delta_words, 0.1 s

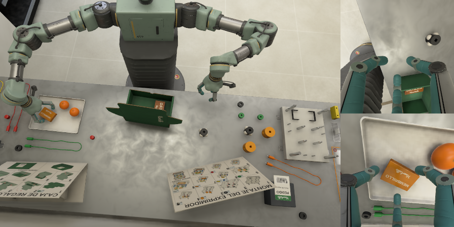R -667 1104 354, 0 100 0, 87 0 -49, 81, tips 0 -49 147, 42 25 147, -42 24 147. L 218 988 417, -1 99 -14, 27 -13 -95, 44, tips 0 30 147, 26 -15 147, -26 -15 147. Base. Camera 1149, 2 95 30, 100 -2 0

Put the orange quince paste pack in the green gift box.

R down 26 near 1 tipaway 0 open 1t500500500i500500500m500500500 L right 0 tipaway 0 close 1t500500500i500500500m500500500 B500500500
